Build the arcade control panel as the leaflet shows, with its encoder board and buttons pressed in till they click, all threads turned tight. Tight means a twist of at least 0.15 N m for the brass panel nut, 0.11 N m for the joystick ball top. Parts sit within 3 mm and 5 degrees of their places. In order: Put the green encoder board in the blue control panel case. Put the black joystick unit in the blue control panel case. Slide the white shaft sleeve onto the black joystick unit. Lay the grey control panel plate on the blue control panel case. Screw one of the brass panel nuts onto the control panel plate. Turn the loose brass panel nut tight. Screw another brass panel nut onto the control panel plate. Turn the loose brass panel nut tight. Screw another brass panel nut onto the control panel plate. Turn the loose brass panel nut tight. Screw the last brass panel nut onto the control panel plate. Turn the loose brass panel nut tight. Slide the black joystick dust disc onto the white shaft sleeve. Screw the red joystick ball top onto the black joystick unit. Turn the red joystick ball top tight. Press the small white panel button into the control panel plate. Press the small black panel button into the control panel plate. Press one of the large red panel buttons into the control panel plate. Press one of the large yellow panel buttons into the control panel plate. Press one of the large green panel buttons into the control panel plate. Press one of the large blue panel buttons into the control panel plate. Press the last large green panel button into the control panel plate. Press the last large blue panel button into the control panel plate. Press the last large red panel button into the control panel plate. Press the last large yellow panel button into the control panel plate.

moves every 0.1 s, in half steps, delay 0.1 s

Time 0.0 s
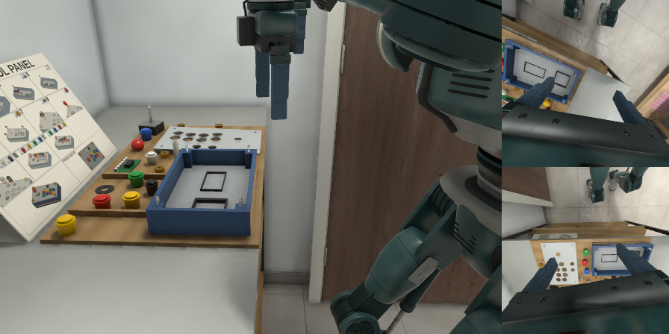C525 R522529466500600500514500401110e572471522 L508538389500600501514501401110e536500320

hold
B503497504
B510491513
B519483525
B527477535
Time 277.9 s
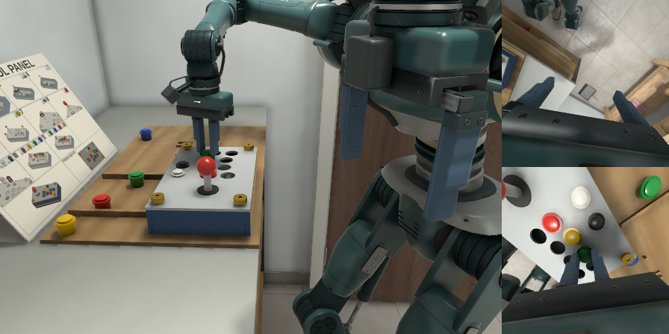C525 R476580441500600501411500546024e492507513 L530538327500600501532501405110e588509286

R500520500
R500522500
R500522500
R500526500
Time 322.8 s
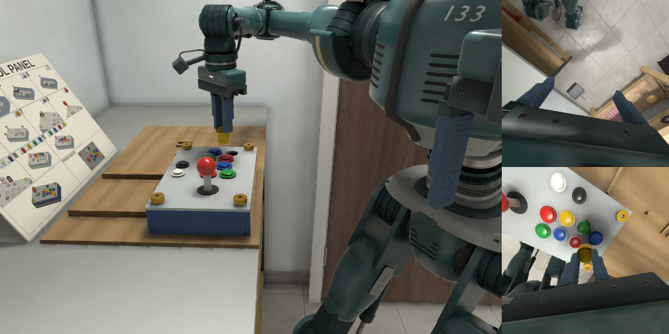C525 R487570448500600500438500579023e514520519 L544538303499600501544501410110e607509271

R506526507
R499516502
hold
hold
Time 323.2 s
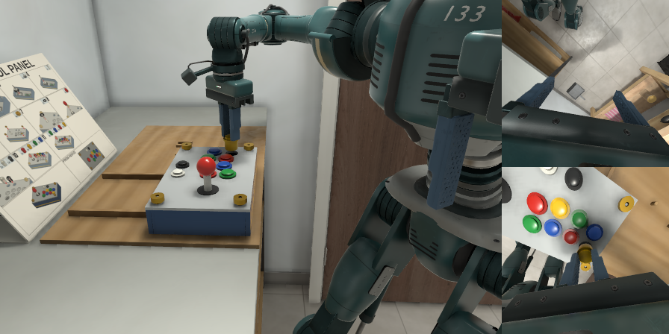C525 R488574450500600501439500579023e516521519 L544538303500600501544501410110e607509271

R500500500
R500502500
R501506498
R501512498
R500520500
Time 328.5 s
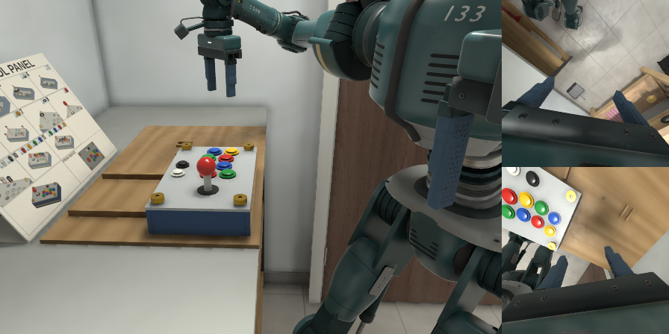C525 R482555475501600501439499579070e531527525 L544538303500600501544501410110e607509271

done
